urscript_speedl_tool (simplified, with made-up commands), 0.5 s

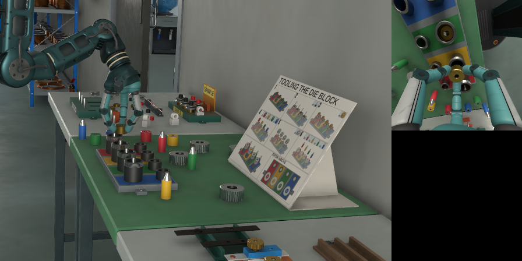R -173 382 1622, 0 100 0, -87 0 50, 27, tips 0 -22 153, 18 11 153, -19 11 152. Base. Camera 1296, 1 23 97, 100 -6 0

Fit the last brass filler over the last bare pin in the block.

speedl(in_tool([0.001, -0.001, 0.015, 0.00, 0.00, 0.00]), a=5)
rq_move(235)
set_thumb([0.000, 0.000, 0.000])
set_index([0.000, 0.000, 0.000])
set_middle([0.000, 0.000, 0.000])
set_base([-0.001, 0.000, 0.000])
